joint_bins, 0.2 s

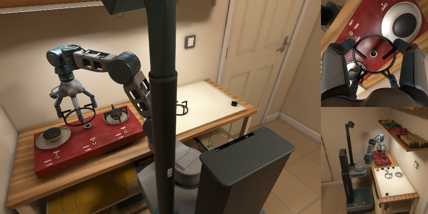R joints -16 -30 20 74 4 87 41, 507 340 194, 0 -1 -100, 100 3 0, 139, tips 0 -79 158, 79 0 159, 0 79 159, -79 0 159. Torso joints 552. Base. Camera -341 304 711, 74 -35 -57, -45 -89 -3

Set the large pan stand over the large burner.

107 139 160 87 138 138 128 198 128 129 128 128 129 128 128 128 128 128 129 129 129 128 128 128
